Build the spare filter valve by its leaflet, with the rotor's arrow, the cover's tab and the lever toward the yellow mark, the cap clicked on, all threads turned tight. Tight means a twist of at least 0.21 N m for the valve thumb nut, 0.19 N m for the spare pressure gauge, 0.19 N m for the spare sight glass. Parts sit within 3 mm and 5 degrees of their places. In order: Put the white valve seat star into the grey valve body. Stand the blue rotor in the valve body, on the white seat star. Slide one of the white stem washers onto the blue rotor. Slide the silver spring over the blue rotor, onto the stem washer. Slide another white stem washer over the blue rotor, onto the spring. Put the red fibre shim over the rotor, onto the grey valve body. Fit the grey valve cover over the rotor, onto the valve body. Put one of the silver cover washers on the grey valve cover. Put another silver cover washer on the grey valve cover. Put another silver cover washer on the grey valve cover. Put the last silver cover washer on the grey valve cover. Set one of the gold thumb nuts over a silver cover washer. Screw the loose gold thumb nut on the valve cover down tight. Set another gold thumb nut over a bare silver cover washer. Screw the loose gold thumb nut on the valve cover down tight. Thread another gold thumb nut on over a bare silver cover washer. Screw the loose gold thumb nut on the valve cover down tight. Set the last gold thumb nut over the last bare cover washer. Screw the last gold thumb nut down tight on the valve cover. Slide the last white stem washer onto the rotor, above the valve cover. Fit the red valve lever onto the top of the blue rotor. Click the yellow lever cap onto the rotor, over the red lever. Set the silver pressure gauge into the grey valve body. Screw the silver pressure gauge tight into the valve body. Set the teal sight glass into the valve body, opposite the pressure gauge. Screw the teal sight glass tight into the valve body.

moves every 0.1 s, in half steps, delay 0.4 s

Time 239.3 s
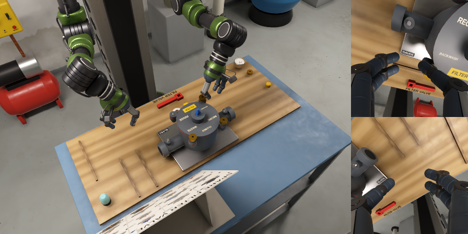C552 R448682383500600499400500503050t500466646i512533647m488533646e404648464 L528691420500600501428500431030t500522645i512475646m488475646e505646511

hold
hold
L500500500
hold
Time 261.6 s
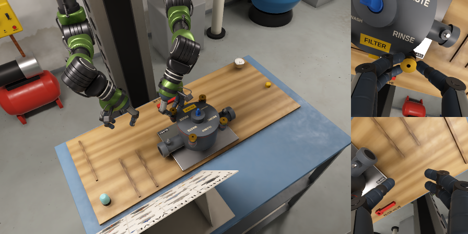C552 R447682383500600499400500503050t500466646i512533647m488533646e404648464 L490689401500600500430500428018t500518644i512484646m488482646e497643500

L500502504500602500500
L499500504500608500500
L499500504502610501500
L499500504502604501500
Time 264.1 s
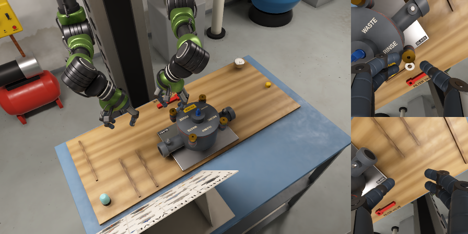C552 R447682383500600499400500503050t500466646i512533647m488533646e404648464 L490682401500600500403500523033t500526646i512475647m488475647e499635483

R602494545500476500500t500505500i500495500m500495500 L572496552498460499500t500496499i500503500m500503500
R608494548501474498500t500503499i500498500m500499500 L575498556498458499500t500501500i500500501m500501500
R611494546501474498500t500509498i500494499m500494499 L575498556500456500500t500501500i500499500
R608496548501474498500t500503500i500498500m500499500 L574498553500456500500i500499500m500499500
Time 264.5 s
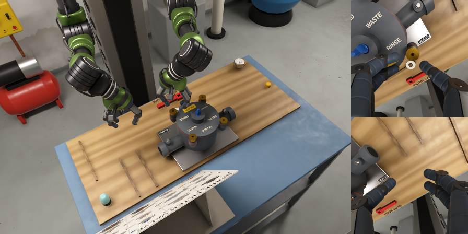C552 R450682384500600500400500501046t500468646i512532647m488532646e405648464 L492682403500600500402500519033t500526646i512475646m488475646e501637486

R607498545501474498500t500506499i500495499m500496499 L572498552500456500500
R593502542501476498500t500496501i500501501m500500501 L574498553500458500500
R577506533501480498500i500501500 L574496553500458500500
R545520522 L574496553501458498500
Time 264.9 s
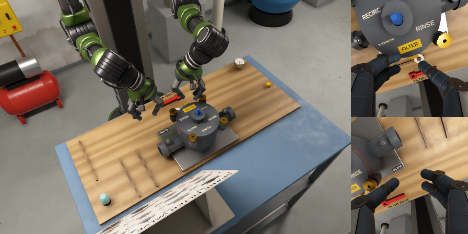C552 R471681393500600500401500484034t500475645i512526647m488527646e409647461 L507682413500600500400500490029t500524645i512477647m488478646e504642498

R519532512 L573498555501458498500
R500540504 L572498552501458498500
R497538501 L571498554500456500500
R497526501 L572498552500456500500
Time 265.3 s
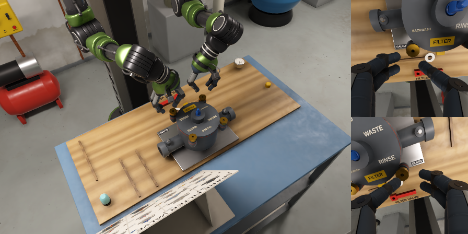C552 R488681400500600500405500469032t500476645i512524647m488525647e416646458 L520681422499600499407499464030t500524645i512477647m488477646e505645507

L572498552501458498500
L572500552501458498500
L570500552501458498500
L567504548500458500500
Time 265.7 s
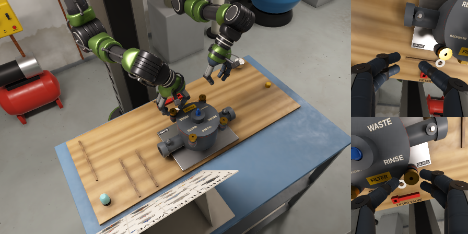C552 R491688402500600500406500467034t500474646i512525646m488525647e416646459 L534681432500600499420499440030t500524645i512477647m488477646e505647515

L556506542501464498500
L536504527501476498500
L516500513
hold
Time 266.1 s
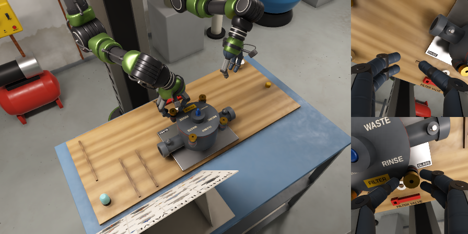C552 R491690402500600500406501467034t500474646i512525646m488525647e416646459 L547681441500600499439499421030t500524645i512477647m488477646e505648520

hold
hold
hold
hold
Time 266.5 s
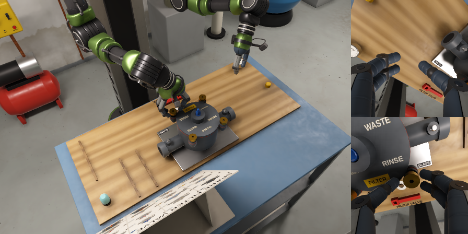C552 R491689402500600500406500467034t500474646i512525646m488525647e416646459 L555682447500600500454500411030t500524645i512477647m488477646e505648522

hold
L496500500
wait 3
R487498480
R473498459
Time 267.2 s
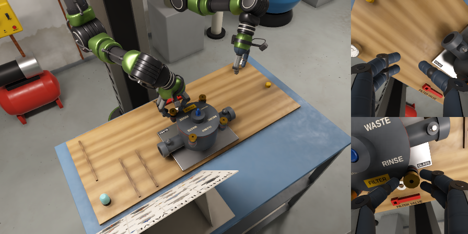C552 R491689402500600500406500467034t500474646i512525646m488525647e416646459 L555682447500600500454500411030t500524645i512477647m488477646e505648522

R458498453 L499498502
R450500465
R443500492
R444500523t500505499
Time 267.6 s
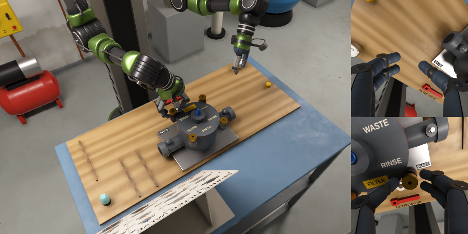C552 R490689400500600500406501467034t500474646i512525646m488525647e416646458 L555682447500600500454500411030t500524645i512477647m488477646e504648523

R468500548t500505499
R499500562t500502499
R530500555
R546502540
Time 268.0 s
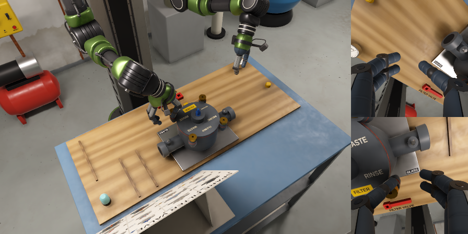C552 R482689394501600500405501468036t500472646i512525646m488525647e414646457 L555682446500600500454500411030t500524645i512477647m488477646e505648523

R555502507t500495501
R553500480t500493502
R528498457
R497498449t500497501
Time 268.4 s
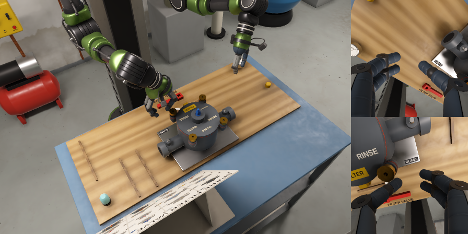C552 R481689403501600500405501467028t500480644i512525646m488525647e410648463 L554682447500600500454500411030t500524645i512477647m488477646e504648523

R467498454t500500501
R451498467t500501500
R444498495t500504499
R445500523t500506498
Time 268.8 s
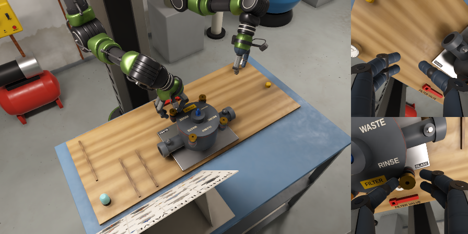C552 R489690399500600500406500467035t500473646i512525646m488525647e415646459 L555682447500600500454500411030t500524645i512477647m488477646e505648522

R470500548t500506499
R500500560
R530500555
R545502539t500497501
